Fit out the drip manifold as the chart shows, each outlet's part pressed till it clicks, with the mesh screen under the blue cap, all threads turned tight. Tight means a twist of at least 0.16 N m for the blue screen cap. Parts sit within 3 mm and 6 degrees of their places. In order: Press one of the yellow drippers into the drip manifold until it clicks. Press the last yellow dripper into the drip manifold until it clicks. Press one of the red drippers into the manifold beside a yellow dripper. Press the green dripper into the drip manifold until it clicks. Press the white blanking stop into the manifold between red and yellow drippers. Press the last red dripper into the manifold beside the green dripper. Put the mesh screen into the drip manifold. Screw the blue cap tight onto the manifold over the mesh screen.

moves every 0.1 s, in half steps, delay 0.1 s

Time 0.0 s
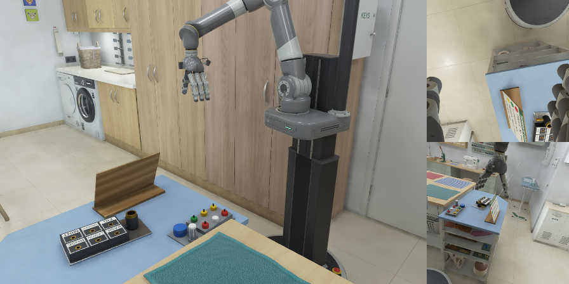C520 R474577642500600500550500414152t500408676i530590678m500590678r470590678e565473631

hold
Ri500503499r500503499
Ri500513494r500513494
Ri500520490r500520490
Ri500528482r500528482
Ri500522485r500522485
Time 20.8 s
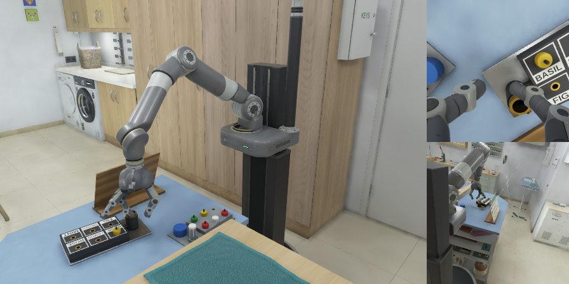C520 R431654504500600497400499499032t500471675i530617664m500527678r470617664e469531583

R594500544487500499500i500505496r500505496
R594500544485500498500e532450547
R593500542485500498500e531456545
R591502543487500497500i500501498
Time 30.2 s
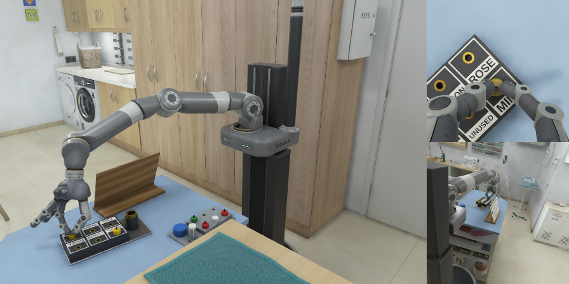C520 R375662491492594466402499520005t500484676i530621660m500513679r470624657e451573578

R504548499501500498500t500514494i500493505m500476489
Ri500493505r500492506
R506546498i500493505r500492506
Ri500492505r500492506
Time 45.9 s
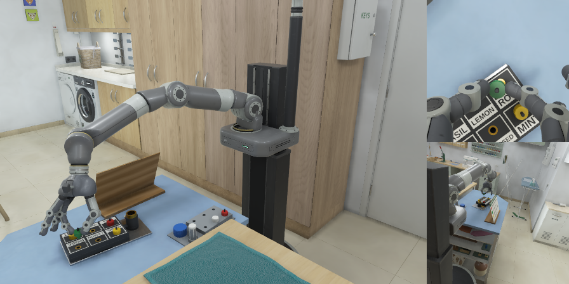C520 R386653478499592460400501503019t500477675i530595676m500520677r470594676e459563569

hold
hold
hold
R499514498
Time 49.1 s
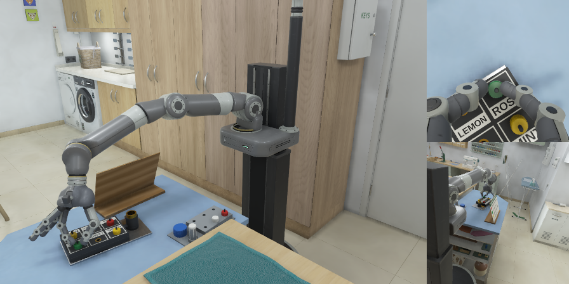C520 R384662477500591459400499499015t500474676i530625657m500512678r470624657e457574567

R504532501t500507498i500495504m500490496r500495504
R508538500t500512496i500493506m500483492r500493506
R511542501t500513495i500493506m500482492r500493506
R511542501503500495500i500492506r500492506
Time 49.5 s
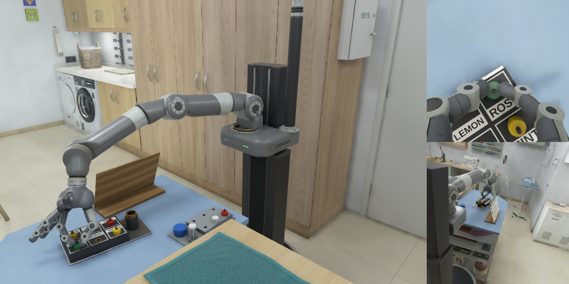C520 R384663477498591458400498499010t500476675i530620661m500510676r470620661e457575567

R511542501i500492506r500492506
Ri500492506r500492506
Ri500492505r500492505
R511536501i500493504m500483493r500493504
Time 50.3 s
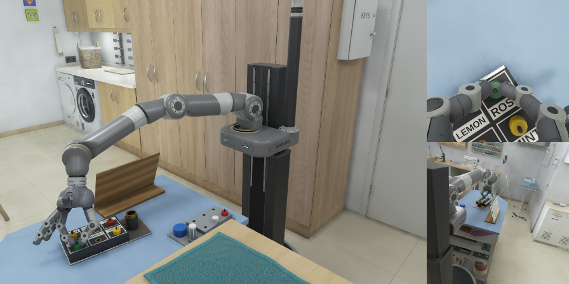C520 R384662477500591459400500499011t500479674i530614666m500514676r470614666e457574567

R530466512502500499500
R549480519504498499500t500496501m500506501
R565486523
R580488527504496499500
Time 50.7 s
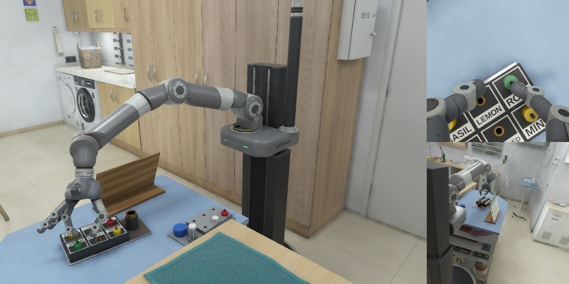C520 R393656480500592460400500499035t500470676i530624657m500529678r470625657e459560570

R592492532508494500500
R597496535512492499500
R598500537512492499500
R598502537512490499500e539440512
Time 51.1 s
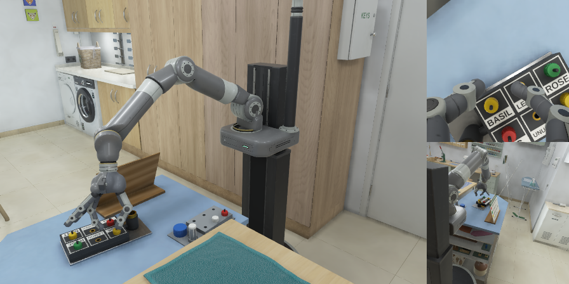C520 R413654487502594466400500495035t500470676i530625657m500529678r470625657e466541575

R599500534512490499500e540446508
R599500532513492501500e544450502
R597500535513492501500e548452501
R597500535512492499500
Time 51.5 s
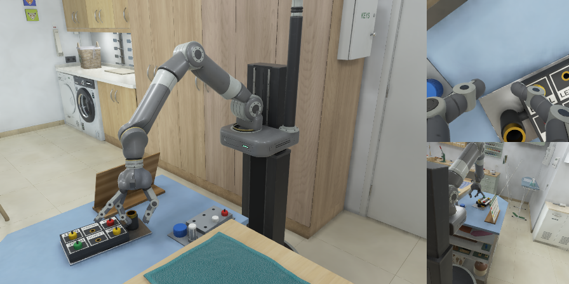C520 R434654496502596473401499488035t500470676i530625657m500529678r470625657e476527577

R597500535512492499500
R599500532513490501500
R599500532513490501500
R597500535513492501500
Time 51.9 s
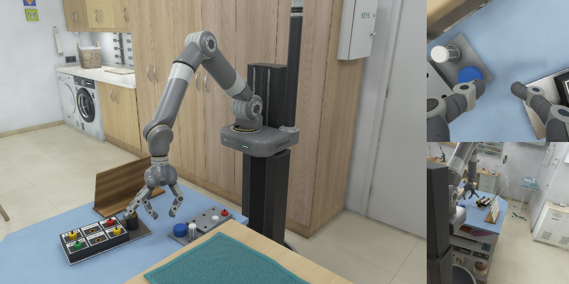C520 R456654504503598481402500482035t500470676i530625657m500529678r470625657e487518578

R595500535511492501500
R599500532511492501500
R597500533513492503500
R592502532513492503500
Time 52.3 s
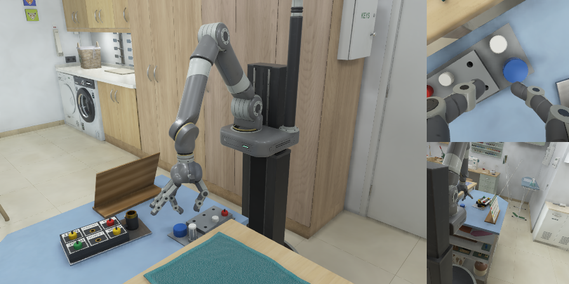C520 R477654512502599489403500476035t500470676i530625657m500529678r470625657e500511578

R587504529511492501500
R572506525511492501500
R555508520509494502500
R537510512506496500500
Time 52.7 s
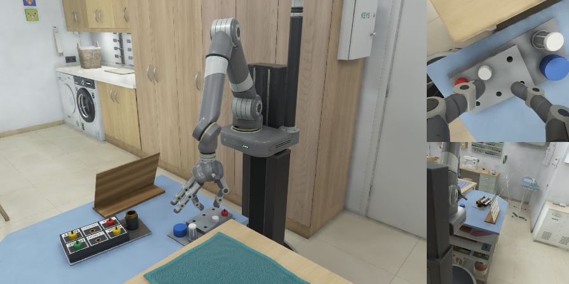C520 R494655518500600497404499470035t500470676i530625657m500529678r470625657e511507577

R521510507504496501500
R507508504
R502504501502500499500
R500500500
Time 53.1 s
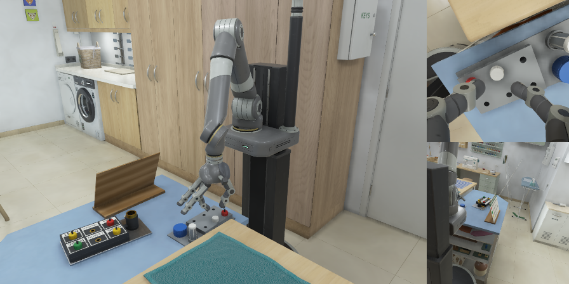C520 R498657520500600500405500468035t500470676i530625657m500529678r470625657e514507575

hold
R500502500
R500514500
R500530500
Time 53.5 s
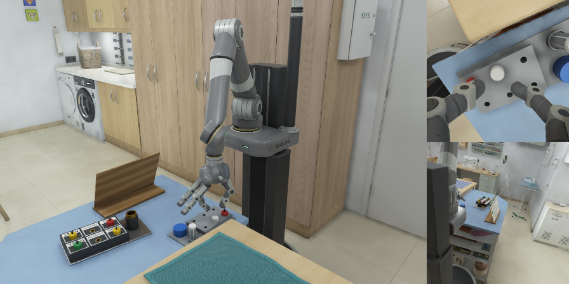C520 R499657520500600500405500469035t500470676i530625657m500529678r470625657e513507575

R499542498
R500544500t500505500m500494500
R502536499
R500526500m500494500
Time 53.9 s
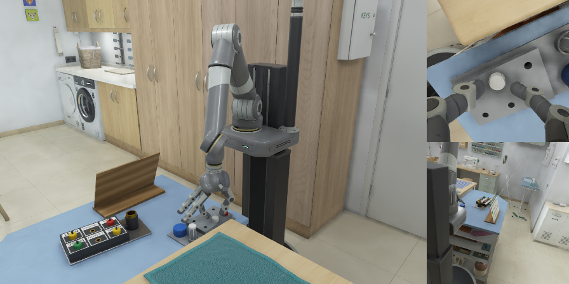C520 R499666520500600501405500469031t500472676i530625657m500526678r470625657e511511569

R500514500t500505500m500494500
Rt500505500m500494500
Rt500505500m500494500
Rt500502499i500499501m500495498r500499501
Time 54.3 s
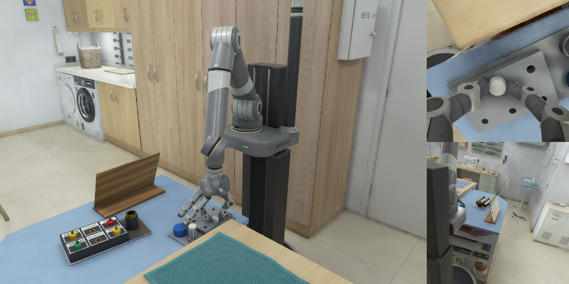C520 R499669520500600500405500469022t500476676i530625657m500521679r470625657e511513566

Rt500505497i500495505m500489495r500496503
Rt500509496i500493506m500484493r500492507
R500496500i500492506m500486494r500492507
R500478500t500510497i500490507r500492506
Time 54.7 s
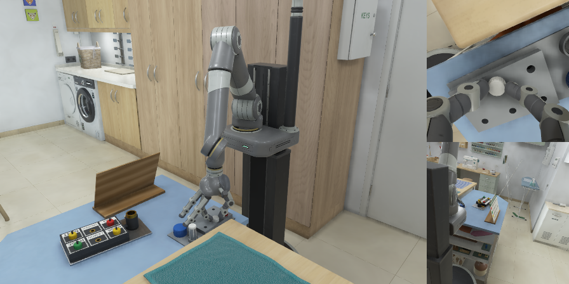C520 R499669520500600500405500469020t500476676i530618663m500519678r470620661e511513566

R494458500i500493505r500492506
R474438497r500492506
R452430491i500501499r500492505
R423446486e472492533
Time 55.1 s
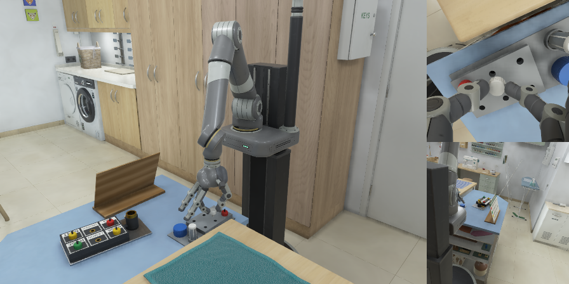C520 R495658519500600500405500469020t500476676i530606672m500519677r470611668e512509572

R402470484500502500500i500503498r500497502
R391488483499506498500m500487496r500496502
R393494480502508499500
R393498480500510500500
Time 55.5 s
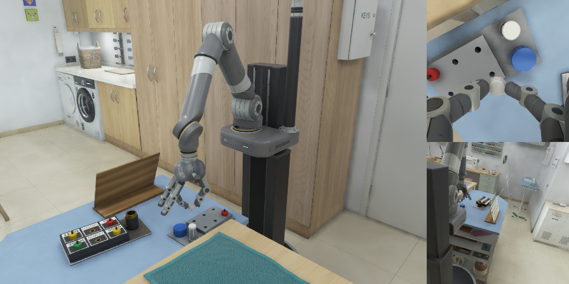C520 R474652515501600500404500471020t500476676i530605672m500519678r470604672e504510576

R391500481500510500500i500503498m500486495r500497502
R389500483501510502500r500496502
R393500482499510502500
R395500482498510501500r500499500
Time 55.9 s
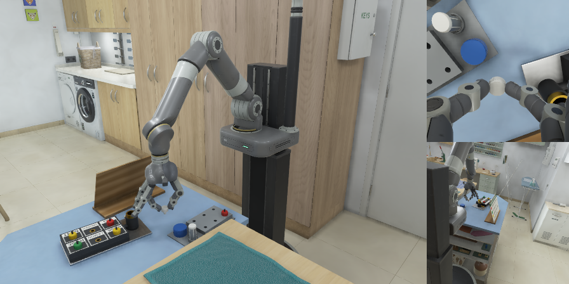C520 R450652511501600501402501479020t500476676i530605672m500520678r470600675e493517573

R391500483498510501500r500499500
R391500481501510502500r500498501
R393500480501510502500
R393500480499510502500r500497501
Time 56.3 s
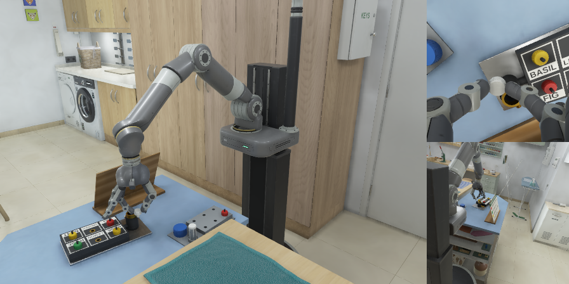C520 R429652507501600501401501485020t500476676i530605672m500520678r470598675e482528569

R393500482499510502500
R398500483499510502500
R404502484499508502500
R418502484498508501500
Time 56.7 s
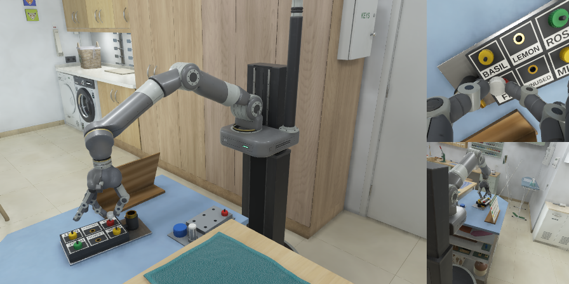C520 R403652502500600501400501494020t500476676i530605672m500520678r470595676e472545565

R432500486498508501500
R450500491499506502500
R469500494
R486500496501502502500
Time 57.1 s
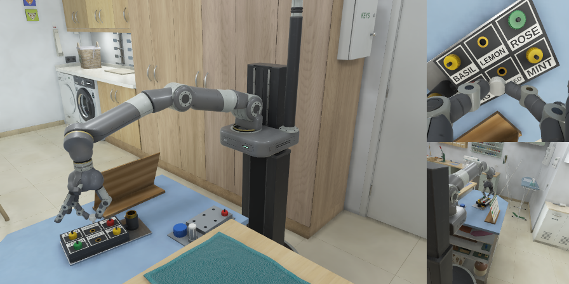C520 R390653500501600500400501499020t500476676i530605672m500520678r470595676e464564562

hold
hold
R500498500
hold
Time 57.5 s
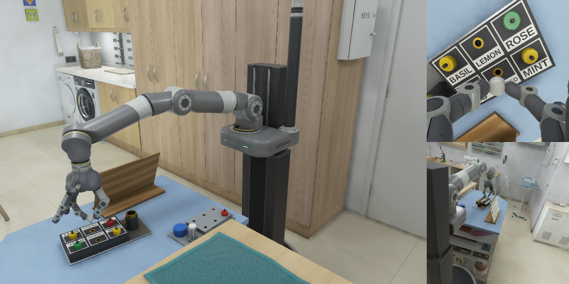C520 R389653499500600501400500499020t500476676i530605672m500520678r470595676e464567561

hold
R500514500t500514495m500481493
R498528501m500480492
R498534501t500515495m500479492
R498530499
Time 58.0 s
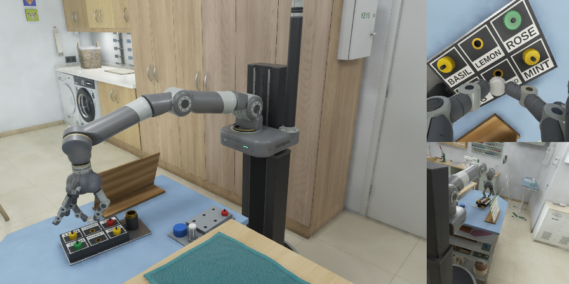C520 R389656499500600501400500499019t500477675i530605672m500519678r470595676e463569561

R500524500498500501500
R500520500
R500518500
R502522499
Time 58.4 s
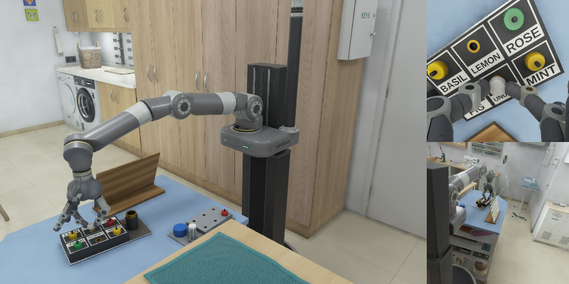C520 R388661499500600500400500499019t500477676i530605672m500519678r470595676e463571561

R500526500
R500528500
R502532501
R502538501
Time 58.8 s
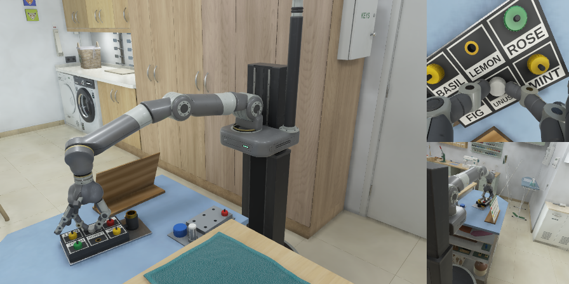C520 R389664499500600499400500499019t500477675i530605672m500520678r470595676e463573561

R502538499
hold
hold
R500514500t500506498i500501499m500488496
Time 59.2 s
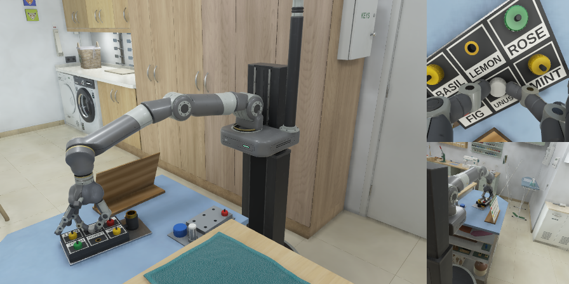C520 R389665499500600499400500500019t500478675i530605672m500520677r470595676e462573561

R499490498t500500501i500501500m500499500
R499472498t500498500m500501500
R506458500t500498500i500502499m500502500
R524460506t500495500i500503498m500506500r500504498
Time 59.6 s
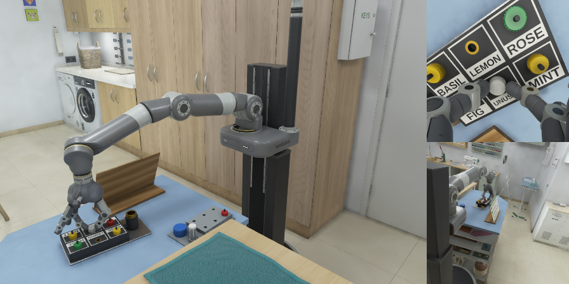C520 R389664499500600500400500499021t500476675i530604673m500521678r470595676e463572561

R544474510t500495500i500511493m500507500r500516492
R556480515t500495500i500514490r500517491e523408516
R572484519i500514489r500516490e528408519
R585488522502498499500i500510492r500513490e538410518
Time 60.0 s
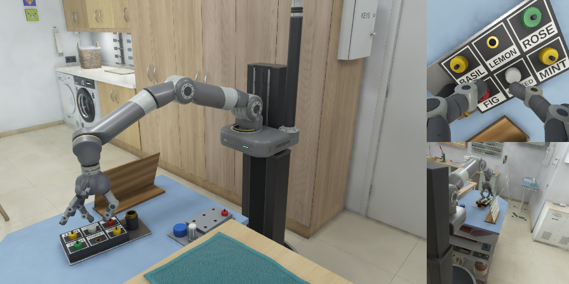C520 R397656501500600500400500499031t500472675i530613666m500527678r470607670e467554563

R596494523i500506495r500512490
R601498526502496499500i500504497r500510492
R603500527501496498500
R605500524501494498500
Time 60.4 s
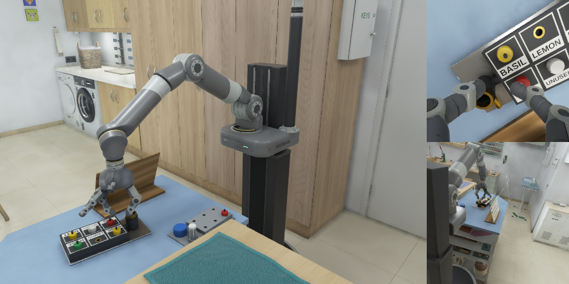C520 R417654506499600500400499497034t500470675i530624658m500528678r470622659e477535568

R603500525502494499500i500502498
R603500525504494499500
R603500527503494497500
R603500525501494498500
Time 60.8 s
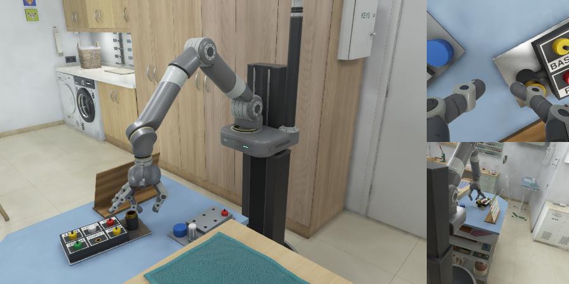C520 R440654512499600501400499493034t500470675i530623659m500528678r470625657e488522571

R603500525502494499500
R603500525502494499500
R603500525501494498500
R603500525501494498500
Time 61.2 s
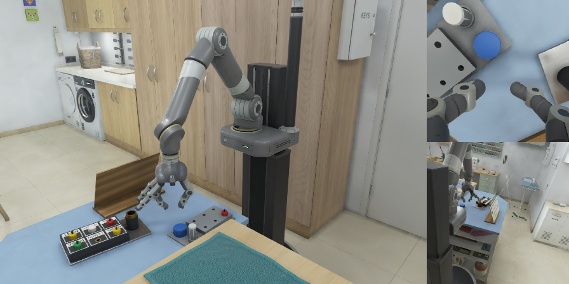C520 R463654518499600501401499488034t500470675i530623659m500528678r470625657e499513574

R603500525502494499500
R603500525502494499500
R600502524502494499500
R596504523501494498500
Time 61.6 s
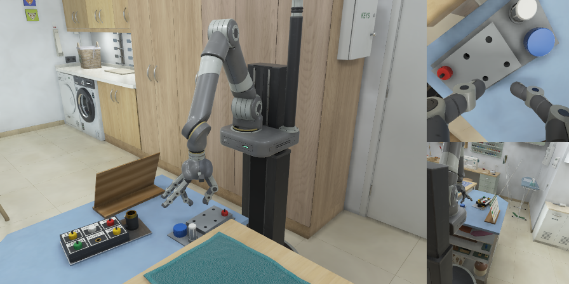C520 R485654524499600502401499484034t500470675i530623659m500528678r470625657e510506578

R585504520501494498500
R569506518502496499500
R549508513502496499500
R529512508
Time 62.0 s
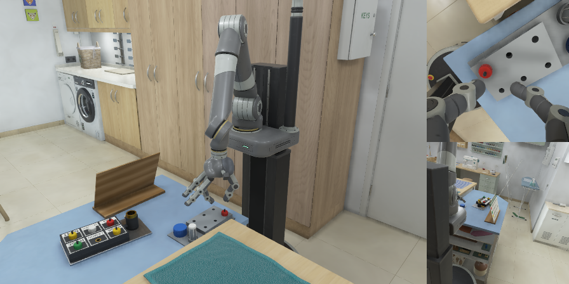C520 R504655529499600503402499480034t500470675i530623659m500528678r470625657e518503580

R513510503
hold
hold
hold
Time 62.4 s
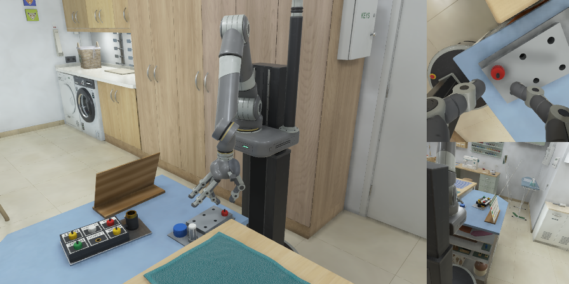C520 R508657530499600503402500479034t500470675i530623659m500528678r470625657e520504578

R498514501
R498530501
R499540498
R500544500t500503500i500502498m500497500e482524466
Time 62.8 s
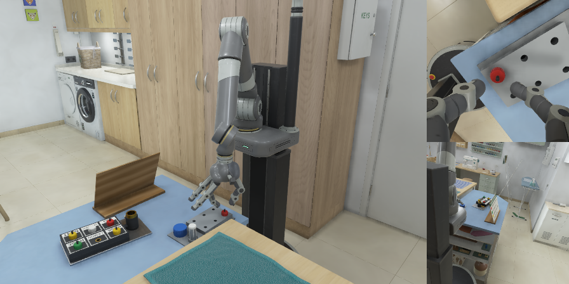C520 R508661530499600504402500479034t500470675i530623659m500528678r470625657e519505576

R500538500m500496500
R500528500t500504500m500496500
R500514500t500503500m500496500
R500504500t500503501m500496501
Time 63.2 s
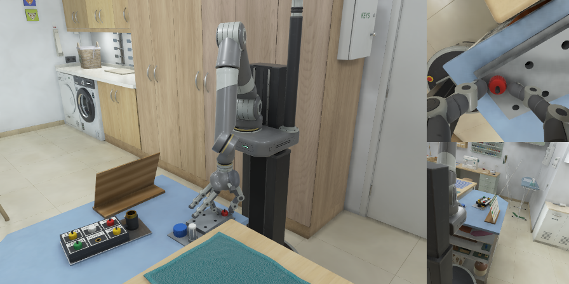C520 R508669530499600504402500479027t500473675i530622659m500524678r470625657e516510569

Rt500503501m500496501
R500500500t500504500m500495500
Rt500501500m500498499
Rt500503498i500501499m500493497r500498502
R500498500t500507497i500497502m500488495r500493506
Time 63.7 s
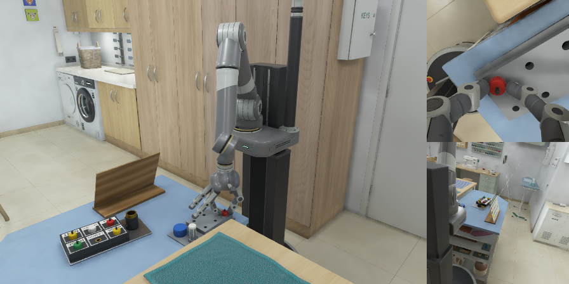C520 R508669530499600503402500479022t500476676i530622659m500521679r470625657e516510569

R500482500t500509496i500493505m500485494
R496460499t500509497i500492506m500486495r500493506
R482440495i500495504r500492506
R463432486500498500500i500498501r500492506
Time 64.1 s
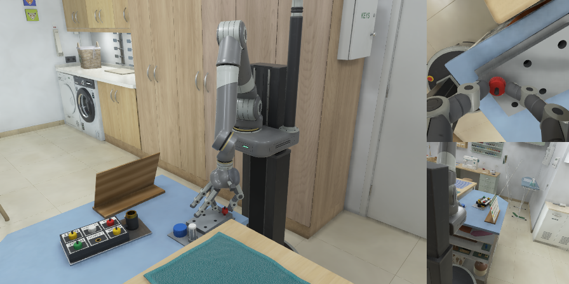C520 R508665530499600503402500479020t500476675i530612668m500519677r470618663e517508572

R435444475500490500500i500499500r500492506
R414466468502482499500r500492505
R402484463502474499500i500495503
R400492462500468500500i500493504r500498501
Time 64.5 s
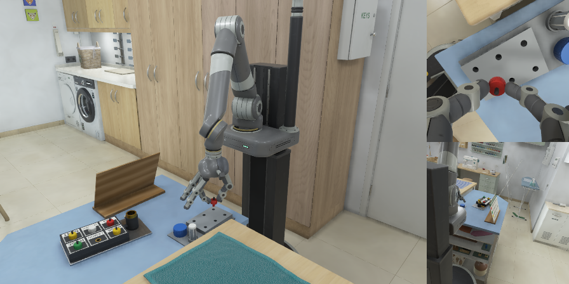C520 R495653525499600503404500472020t500476675i530608670m500519677r470609669e513505579

R402496461500466500500i500493504r500496502
R402500461500466500500r500495502
R400502462501466502500i500496502
R400500464499464502500r500495502
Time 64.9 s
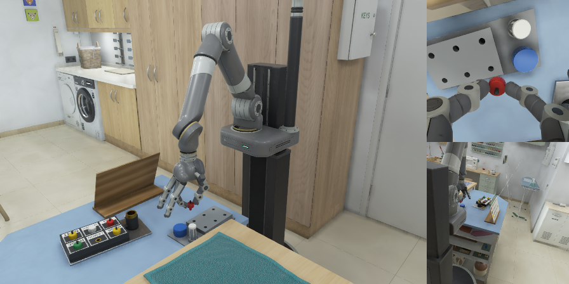C520 R473652516499600503414501449020t500476675i530601674m500519677r470603673e501511576

R402500463498464501500i500497501r500494503
R402500461498466501500
R402500461499466502500i500497501
R404500463501466502500
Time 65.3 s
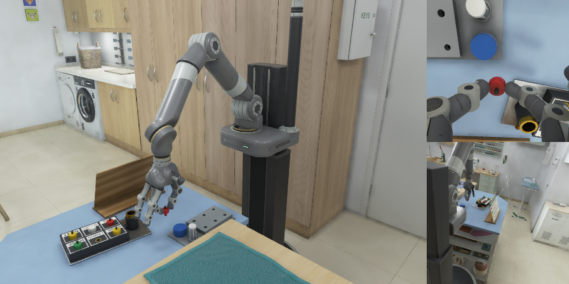C520 R454652508498600503429501430020t500476675i530598675m500519677r470597675e489520572

R402500463500466500500
R400500462498466501500
R400500464499466502500
R404500463499466502500
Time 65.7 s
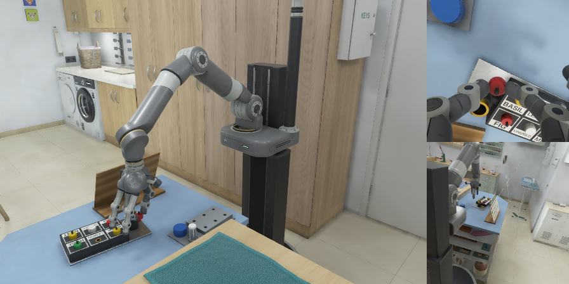C520 R429652498498600502452501412020t500476675i530596676m500519677r470595676e478533568

R409500463498466501500
R414502466498466501500
R425500471499466502500
R439500474499466502500
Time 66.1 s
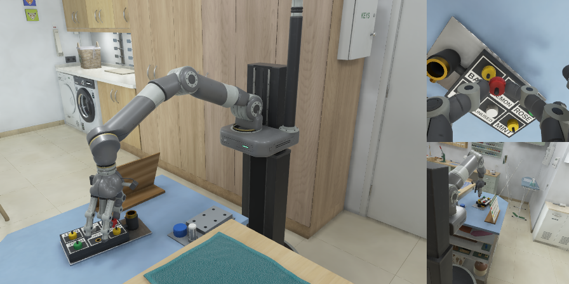C520 R409652490498600501477501403020t500476675i530596676m500519677r470595676e469551563

R455500481499470502500
R470502490499478502500
R486500494499488502500
hold
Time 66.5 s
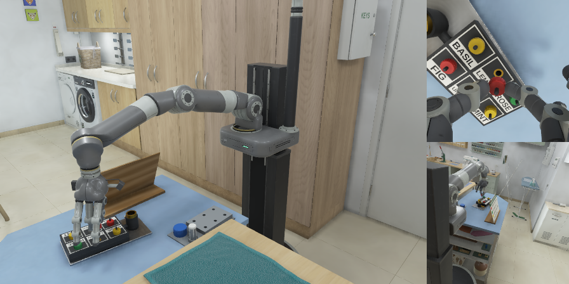C520 R399653486497600500499500400020t500476675i530596676m500519677r470595676e466566559

hold
hold
R501512502
R501526502t500513496m500482494
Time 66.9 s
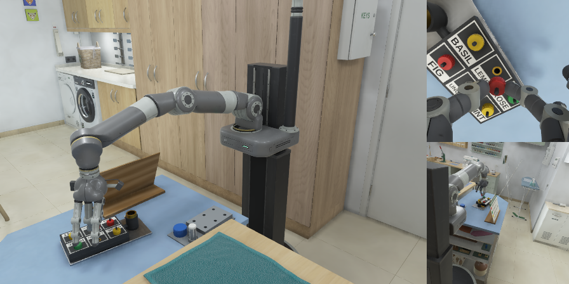C520 R399653486497600500500500400020t500476675i530596676m500519677r470595676e466567558

R500534500t500514495i500499500m500481493
R500532500
R500524500m500480492
R500520500
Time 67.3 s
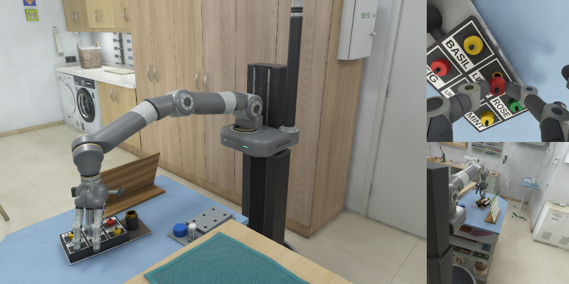C520 R399659486497600500500500400019t500477675i530595676m500519678r470595676e466570558

R500520500
R500522500
R501524502
R502528501
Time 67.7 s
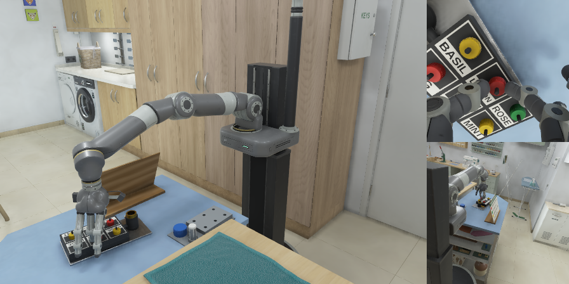C520 R399664486497600500500500400019t500477675i530595676m500519678r470595676e465572558

R502534501
R502540501
R502540501
hold
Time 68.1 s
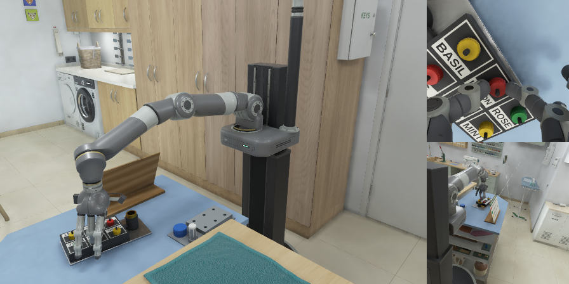C520 R399665486495600499500499400019t500477674i530595676m500520677r470595676e465573558

hold
R503542503t500520493i500502499m500467485r500502499
R503548503t500528487m500455475
Rt500529487i500501500r500501499
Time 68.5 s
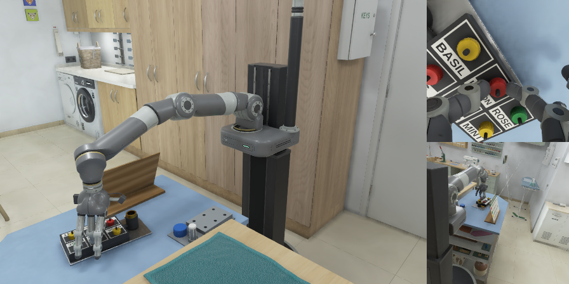C520 R399665486495600499500499400018t500478674i530595676m500520676r470595676e465573558

Ri500500501m500454474r500499500
Ri500499501
hold
R504548501
R504552501
R504556501
